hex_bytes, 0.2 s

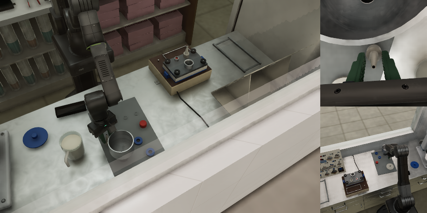R -192 1050 624, 9 99 -8, -70 0 -71, 28. Base. Camera 1099, 3 80 60, 100 -3 0

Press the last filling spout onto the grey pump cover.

7FB801837800800800BE3800800800
